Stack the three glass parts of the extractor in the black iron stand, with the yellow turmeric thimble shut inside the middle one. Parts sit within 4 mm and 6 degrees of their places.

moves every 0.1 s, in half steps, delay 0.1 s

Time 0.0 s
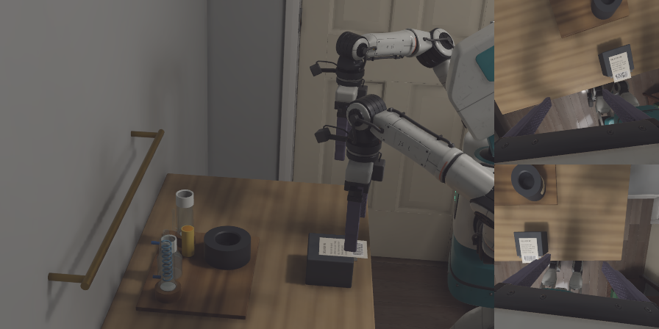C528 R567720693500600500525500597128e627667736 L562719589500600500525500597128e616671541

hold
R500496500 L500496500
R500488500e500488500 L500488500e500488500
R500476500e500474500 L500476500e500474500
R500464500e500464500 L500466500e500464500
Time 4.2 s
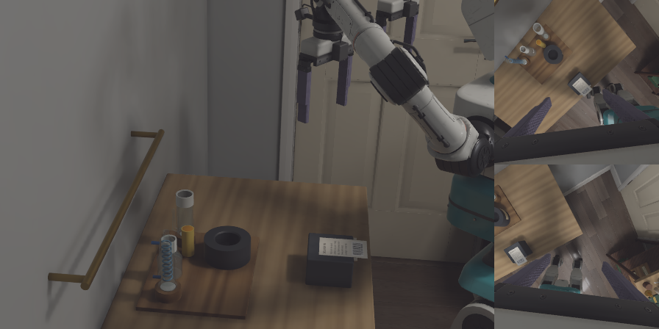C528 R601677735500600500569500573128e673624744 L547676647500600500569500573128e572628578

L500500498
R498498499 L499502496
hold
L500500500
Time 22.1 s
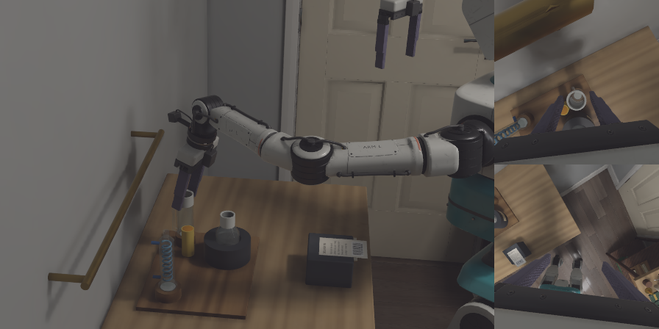C528 R602677736500600500570500572128e676624744 L467746667477597510541500591065e539688610

hold
hold
hold
hold
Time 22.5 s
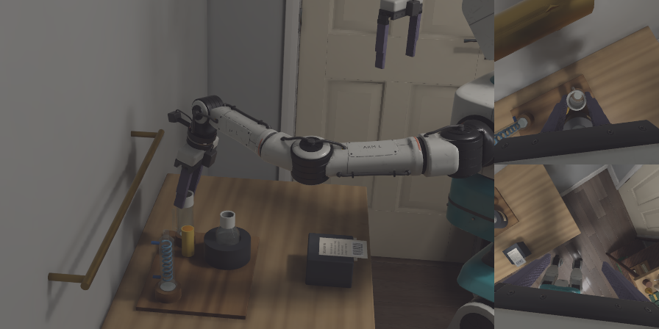C528 R602677736500600500570500572128e676624744 L466747667476597510541500591043e539688610

hold
L500500500500500500495
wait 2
L500482500
L500462500
L502436500
L505416497
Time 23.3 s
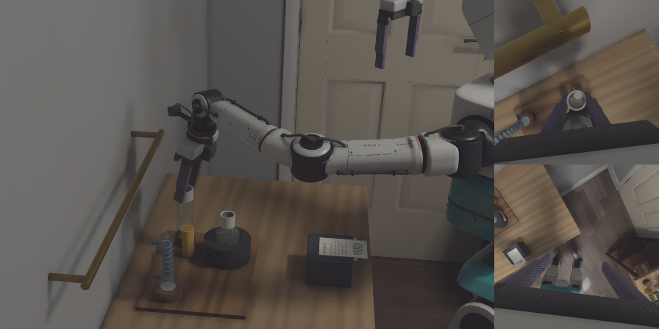C528 R602677736500600500570500572128e676624744 L467741667477597510541500591043e539686611

L520406489
L538408479
L556420466
L572436458e511486427
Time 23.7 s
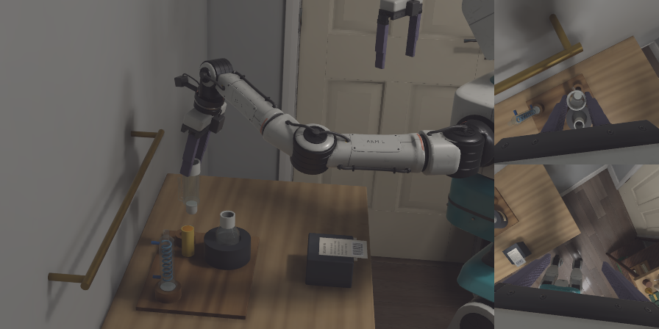C528 R602677736500600500570500572128e676624744 L474719662476596510541500591043e539679603

L581454454e516488420
L583472453
L565492464
L542508478
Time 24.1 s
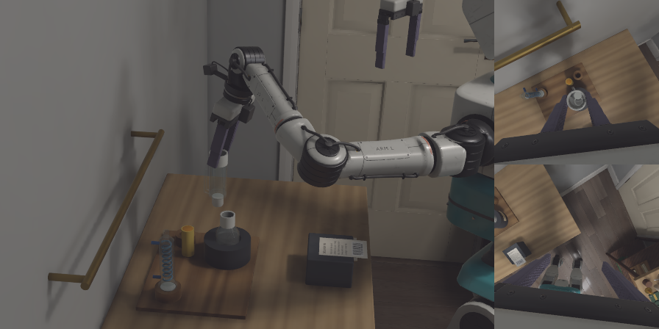C528 R603677736500600500570500572128e676624744 L491712653475596511541500591043e543678587

L520508491
L507502496
L502500500
hold
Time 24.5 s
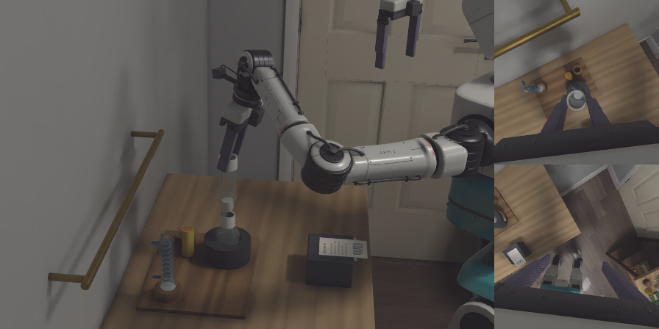C528 R602677736500600500570500572128e676624744 L494713651477597510541500591043e544678585

L500502500
L500510500
L500516500
L500522500
L500524500
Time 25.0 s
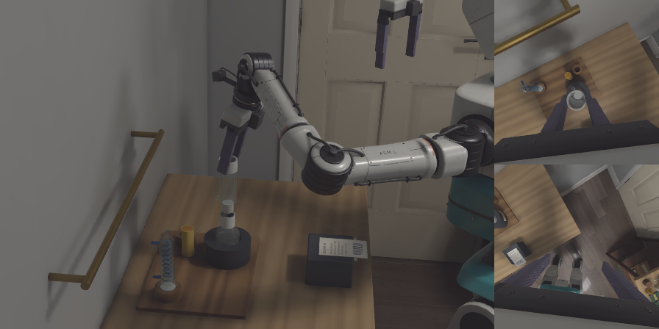C528 R602677736500600500570500572128e676624744 L493715651477597510541500591043e544679584

L500528500
L500530500
L500524500
L500516500
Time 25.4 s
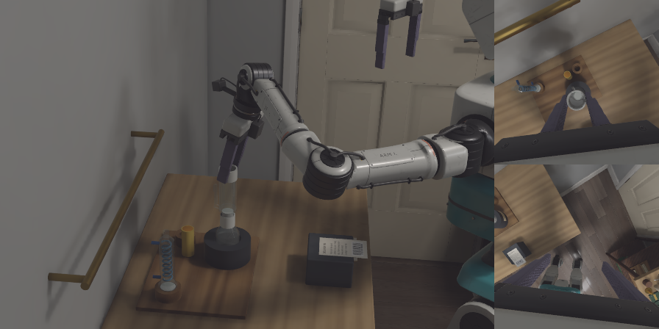C528 R602677736500600500570500572128e676624744 L493722651477597510541500591043e544681582

L500508500
hold
hold
L500504500500500500520
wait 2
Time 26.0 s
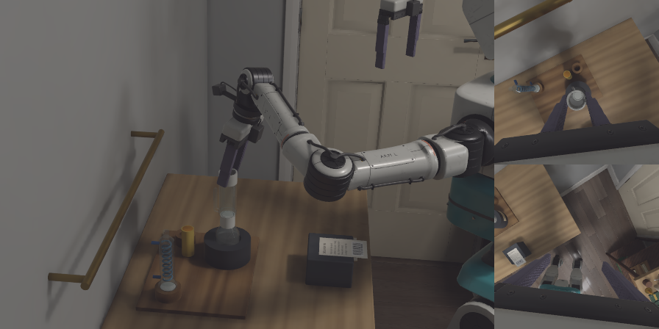C528 R603677736500600500570500572128e676624744 L494723651476597510541500591043e545681582

hold
hold
L500500500
L500498500
L500484500
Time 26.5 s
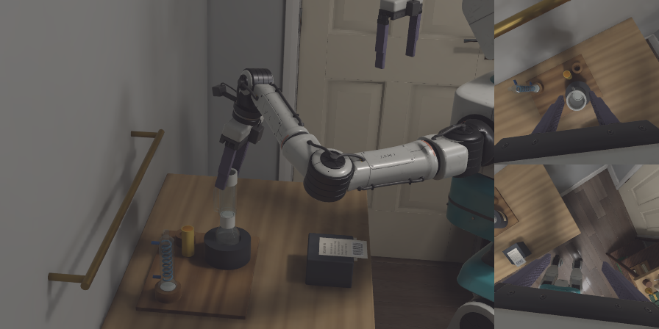C528 R602677736500600500570500572128e676624744 L493723651476597510541500591063e545681582

L498464500
L494442501500502498500
L486432501499502496488
L470452503499502496500
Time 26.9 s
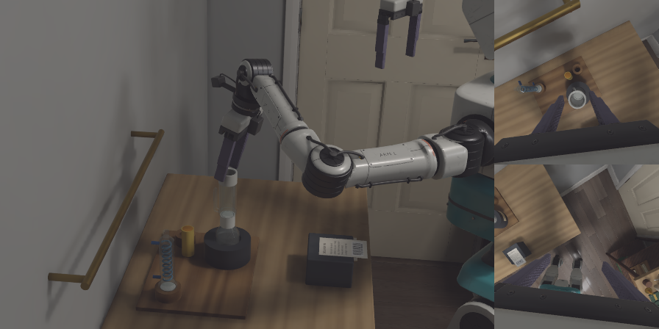C528 R602677736500600500570500572128e676624744 L493716651477597510542500591063e544680585

L453486503497502497500
L441526502497502495500
L437558503497504495500
L443580501496504493500
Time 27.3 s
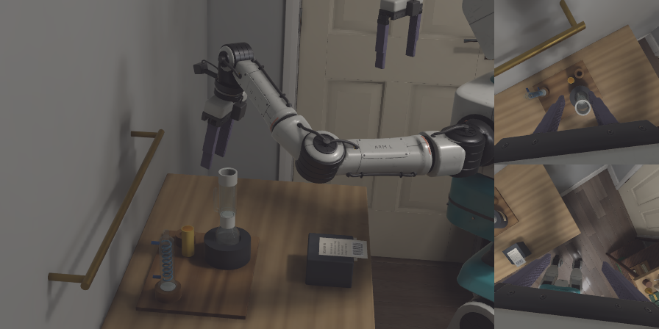C528 R603677736500600500570500572128e676624744 L483712652482598509543499590051e541677594

Re500502500 L451590501494504493500e493514539
L461596501495506495500
L471598501497506495500
L481600498497504495500
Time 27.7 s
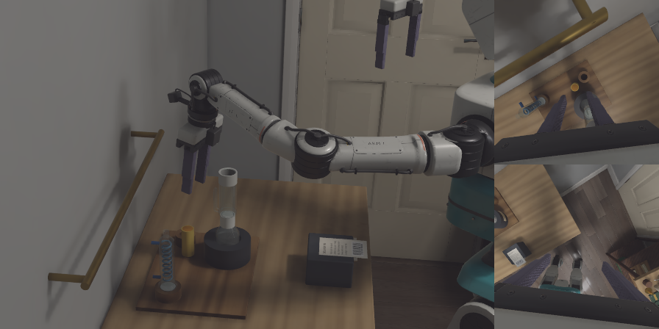C528 R602677736500600500570500572128e676624744 L473731652488599506547500588051e539681604

L487594499497502497500
L492572500498502499500
L496546501
L500520500500500500500
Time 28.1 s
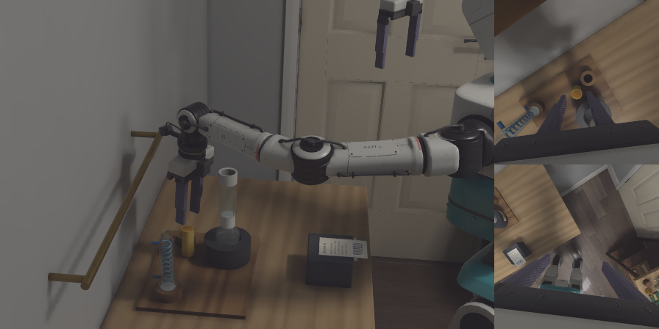C528 R602677736500600500570500572128e676624744 L470750652493600504549500587051e539688610

L500506500
hold
hold
L500512500
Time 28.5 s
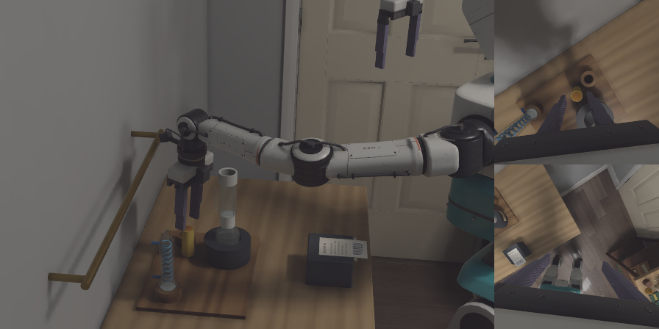C528 R602677736500600500570500572128e676624744 L470753652493600504549500587051e539689610

L500524500
L500528500
L500526500
L500516500
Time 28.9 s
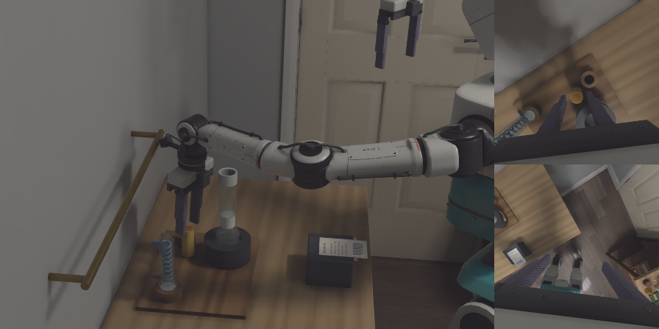C528 R602677736500600500570500572128e676624744 L470757652493600504549500587051e539691611

hold
hold
L500500500500500500478
hold
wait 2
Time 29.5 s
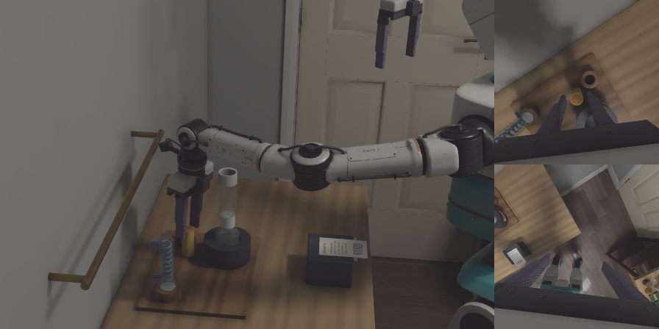C528 R602677736500600500570500572128e676624744 L470760652493600504549500587051e539692611

hold
hold
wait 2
L500486500
L500468500
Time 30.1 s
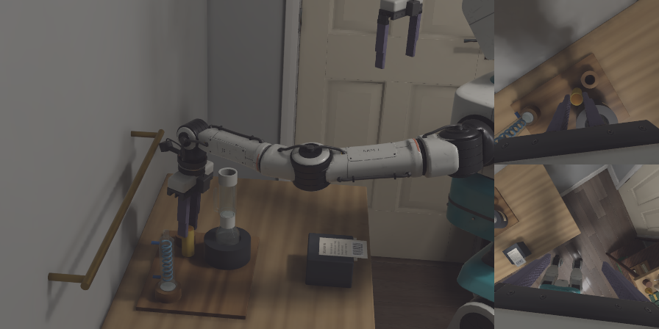C528 R602677736500600500570500572128e676624744 L470760652492600504549500587030e539692611

L500444500
L500426500
L502412500e496456501
L504406499
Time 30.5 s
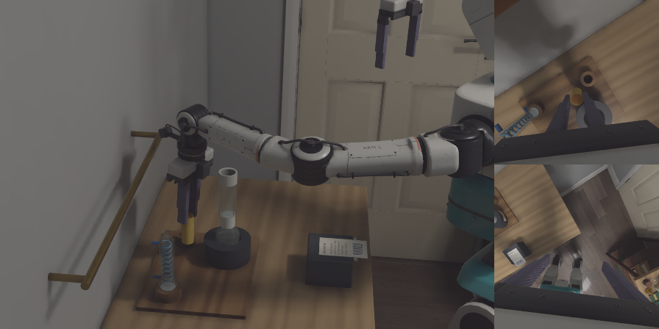C528 R602677736500600500570500572128e676624744 L470748652492600505549500587030e539687610

L508402498
L510402500
L513404501
L518404500
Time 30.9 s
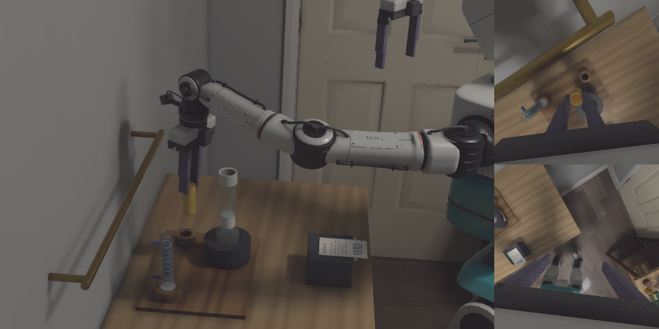C528 R602677736500600500570500572128e676624744 L471726652492600505549500587030e539677611

L524406498
L531408499
L543414498
L553424498e508470473
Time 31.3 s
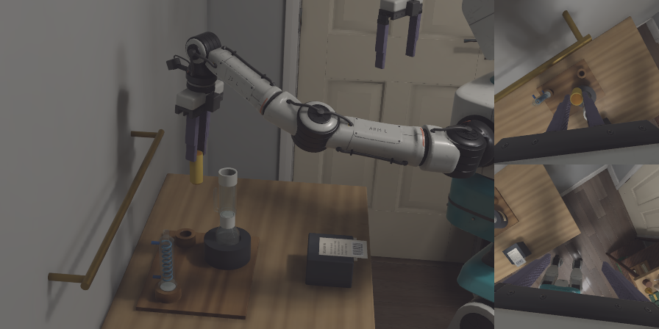C528 R602677736500600500570500572128e676624744 L478703652492600505549500587030e540667611

L561450498e509476453
L565478497e509486442
L552506496e506498449
L534520498e506502464
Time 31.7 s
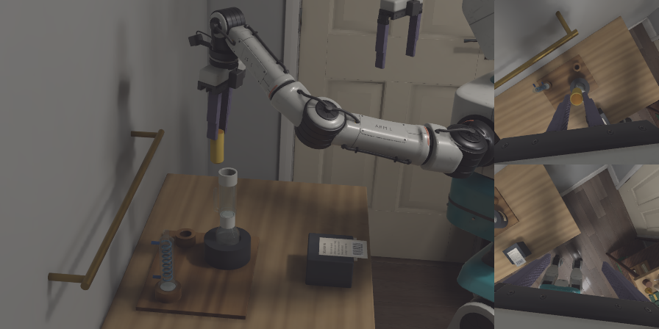C528 R603677736500600500570500572128e676624744 L491693651491600504549501587030e542664600

L516516500
hold
hold
hold
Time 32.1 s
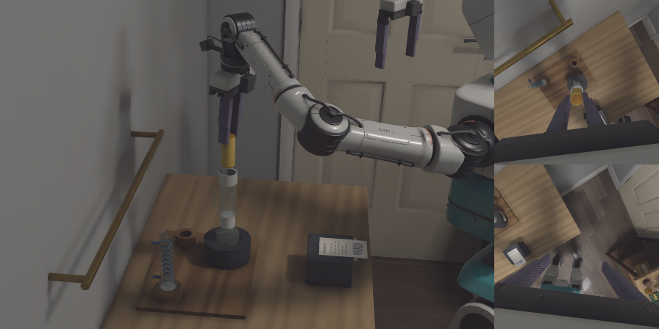C528 R602677736500600500570500572128e676624744 L494696651492600504549500587030e542664597

L500510500
L500522498
L500528498
L500532500
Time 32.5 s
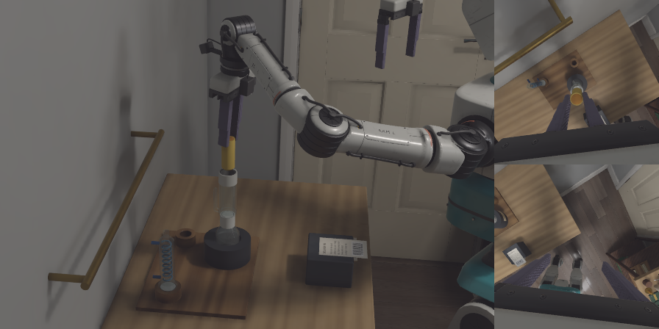C528 R602677736500600500570500572128e676624744 L494698651492600504549500587030e542665596

L500540500
L500548500
L500550500
L500548500
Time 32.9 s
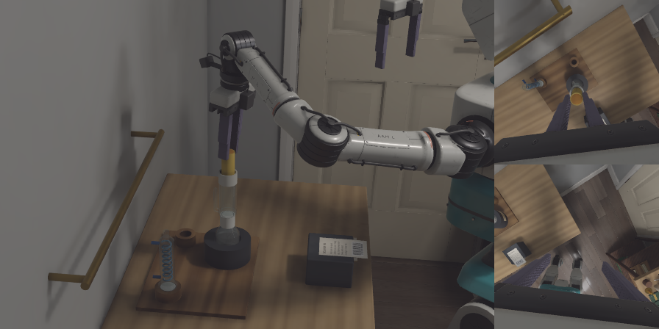C528 R602677736500600500570500572128e676624744 L494707651492600504549500587030e542669594

L500538500
L500524500
L500510500
hold
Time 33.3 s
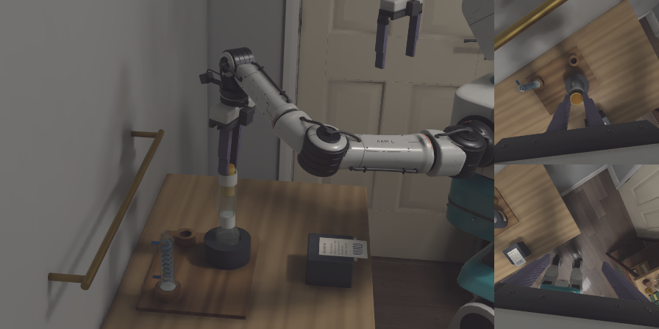C528 R602677736500600500570500572128e676624744 L494716651493600504549500587030e542673591

L500500500
hold
L500500500500500500524
hold
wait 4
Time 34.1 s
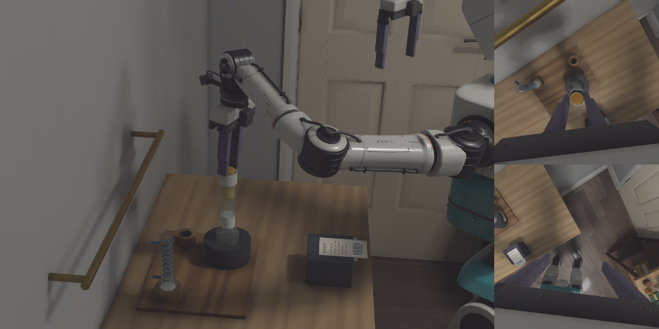C528 R602677736500600500570500572128e676624744 L494716651492600504549500587047e542673591

L500498500
L497488497
L491478490
L476480469500498502500
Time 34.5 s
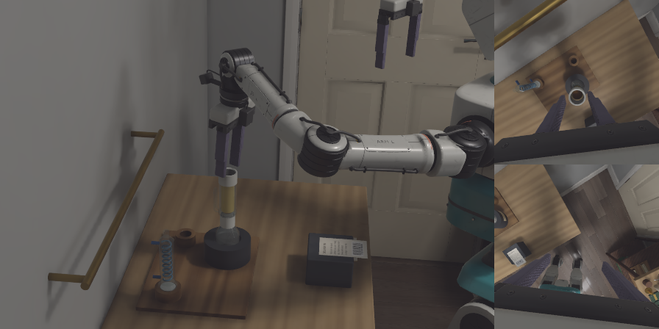C528 R602677736500600500570500572128e676624744 L494715651493600504549500587054e542672591

L459488448501498504500e506494482
L447502435504498507500e514500464
L442514430507496513500
L440524428508494515500
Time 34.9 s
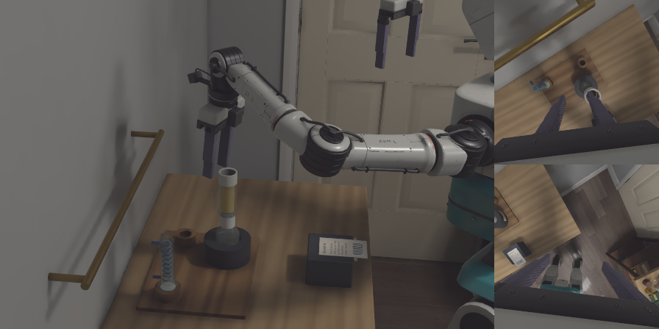C528 R602677736500600500570500572128e676624744 L484713639488599507548500588054e544672585

L440528430506494517500
L440530430506494517500
L442534432508494515500
L445538435507496513500
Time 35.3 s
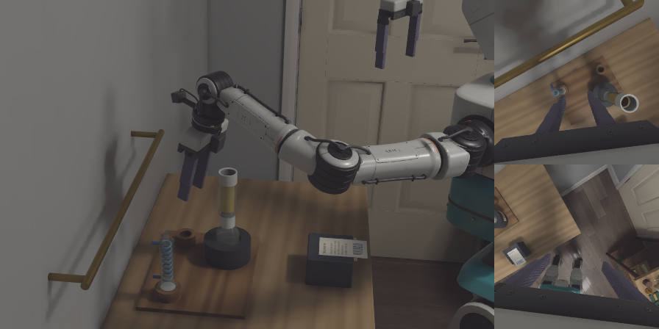C528 R602677736500600500570500572128e676624744 L472718625478597511544500590054e547676578

L451538440505496513500
L465532457
L479522474501498504500
L491512490
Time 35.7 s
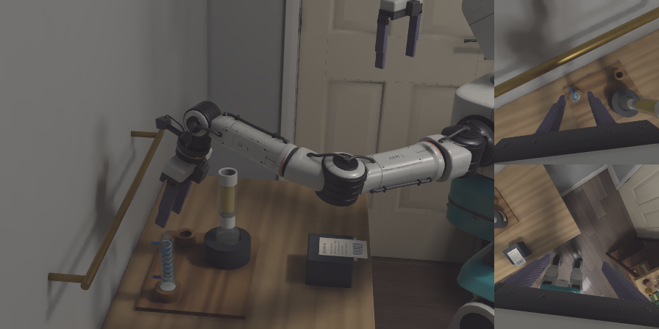C528 R602677736500600500570500572128e676624744 L462726612470594514542500591054e549679573

hold
L500500500
hold
L500502500
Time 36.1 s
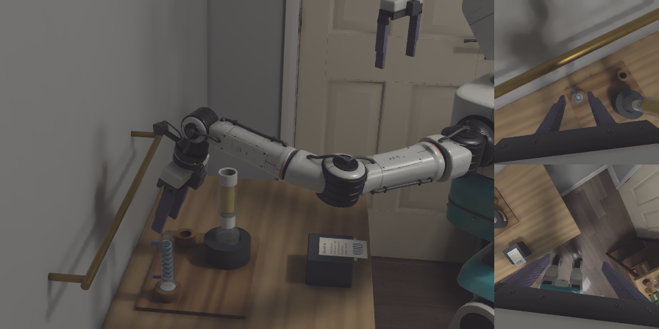C528 R602677736500600500570500572128e676624744 L460728611469594514541500591054e549679573

L500518502
L500538500
L500556500
L500564500
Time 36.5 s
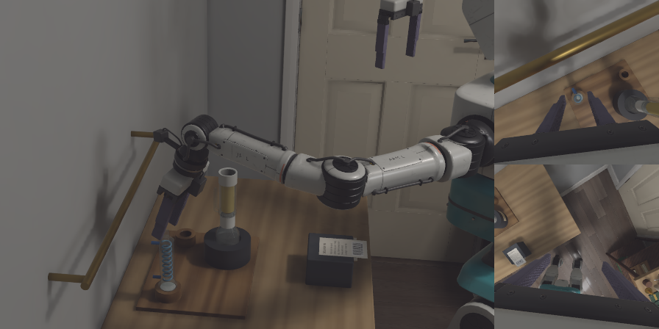C528 R602677736500600500570500572128e676624744 L460734611469594514541500591054e550680572

L500554500
L500538500
L500520500
hold
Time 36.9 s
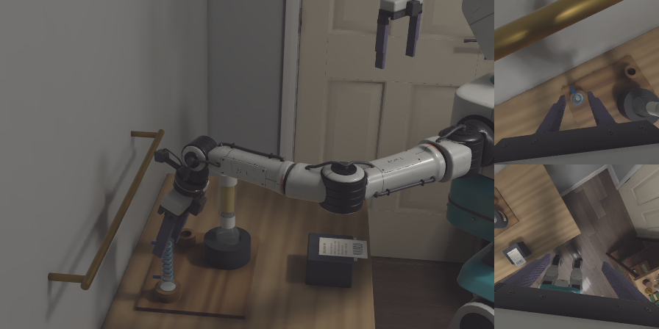C528 R602677736500600500570500572128e676624744 L460745611469594514541500591054e550682571

hold
L500498500500500500474
L500500500
hold
hold
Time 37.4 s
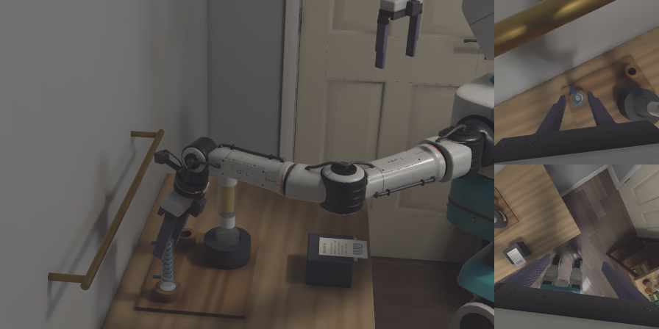C528 R602677736500600500570500572128e676624744 L460745611469594514541500591034e550683571

hold
hold
L500500500500500500494
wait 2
L500484500
L500464500
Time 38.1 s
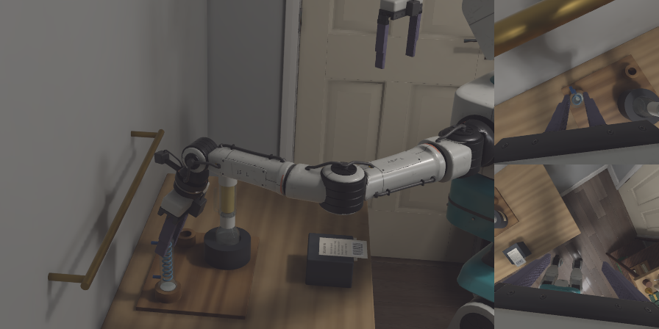C528 R602677736500600500570500572128e676624744 L460745611469594514541500591033e550683571

L500442500
Re500500500 L503424503e497480505
L510412514
L518408524
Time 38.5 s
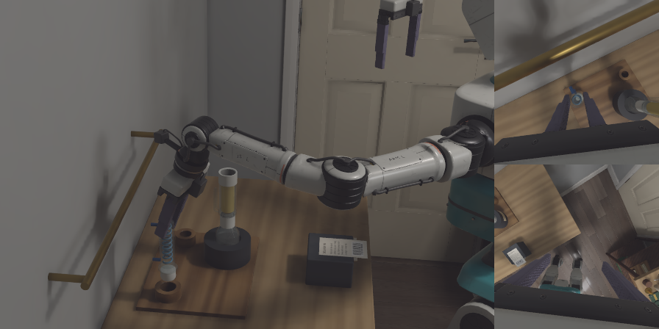C528 R602677736500600500570500572128e676624744 L461728612469594514541500591033e550679572

L527410535
L533414542
L538418546
L539422550
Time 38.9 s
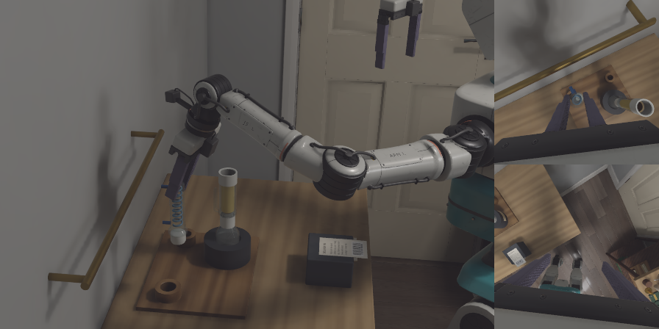C528 R602677736500600500570500572128e676624744 L467711619469594514541500591033e549676574

L541426552
L544428555e492470525
L545430557
L547434559
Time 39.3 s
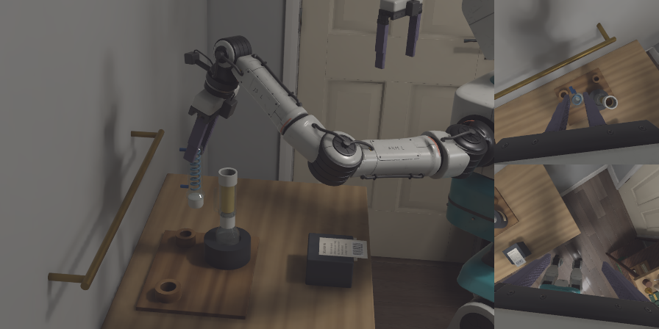C528 R602677736500600500570500572128e676624744 L477694631469594514541500591033e547671579

L550440562
L550444564
L547460561
L542478554
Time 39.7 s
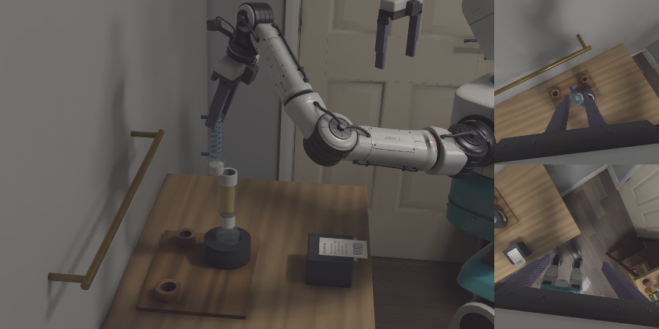C528 R602677736500600500570500572128e676624744 L489680646468594514541500591033e544663589

L527500535
L512516516e501502496
L505514505e502502491
Le501502496
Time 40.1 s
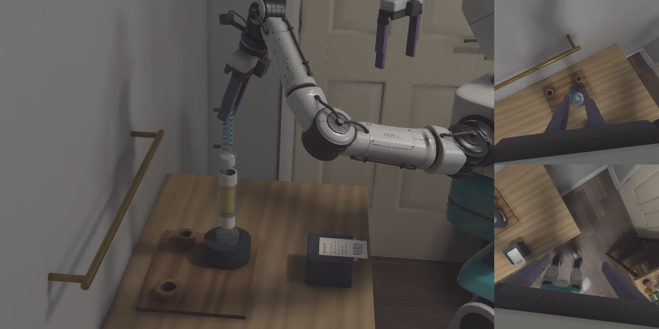C528 R602677736500600500570500572128e676624744 L493682651469594514541500591033e544663590

L500500500
hold
hold
hold
L500508500
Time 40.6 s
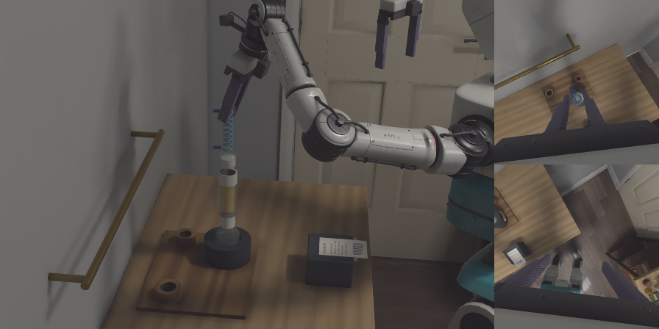C528 R602677736500600500570500572128e676624744 L493682651469594514541500591033e544663590

L500516500
L500522500
L500524500
L500526500
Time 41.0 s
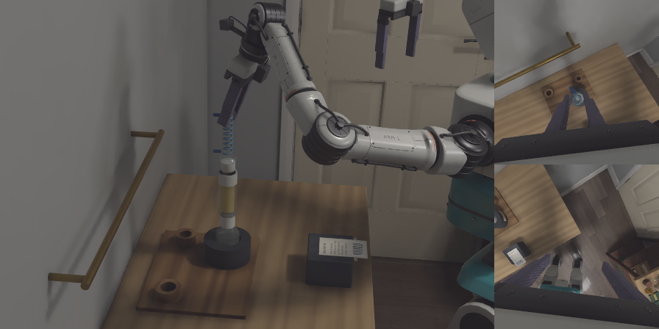C528 R602677736500600500570500572128e676624744 L493685651469594514541500591033e544665588

L500526500
L500522500
L500516498
hold
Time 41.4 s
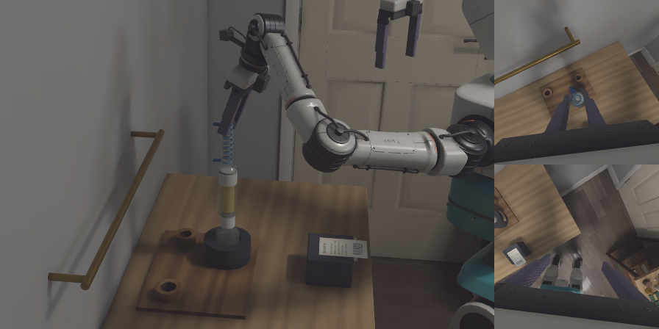C528 R602677736500600500570500572128e676624744 L493691651469594514541500591033e544668586

hold
hold
L500502502500500500527
hold
L500502500
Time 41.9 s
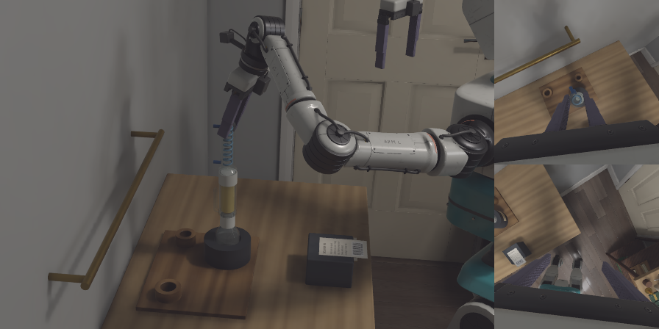C528 R603677736500600500570500572128e676624744 L493691651468594514541500591033e544668586

hold
hold
hold
L502500500
L517498492500500502500
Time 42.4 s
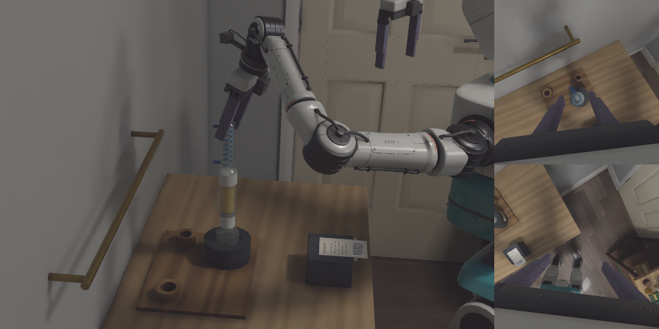C528 R602677736500600500570500572128e676624744 L493692651469594514541500591060e545668586

L535496483503500505500
L559496473507500513500
L576498465509500519500
L567500470506500515500
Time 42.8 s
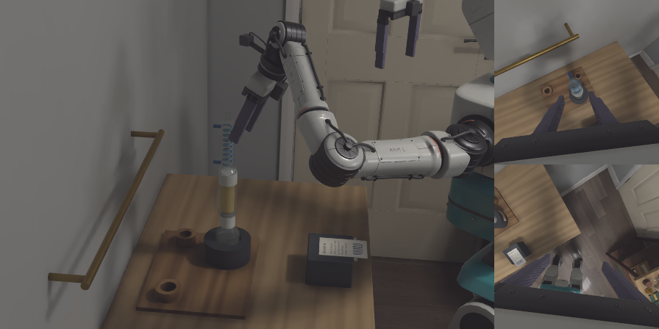C528 R602677736500600500570500572128e676624744 L503691647462591517541500591060e547671578

L545502481504500507500
L521502493
L505502497
hold
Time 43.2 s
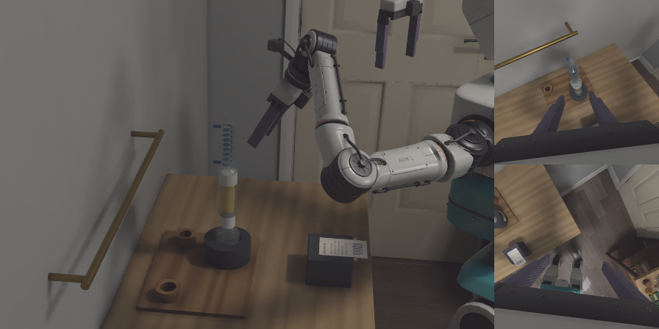C528 R602677736500600500570500572128e676624744 L511691643456588520541500591060e552674569

L500500500
hold
hold
hold
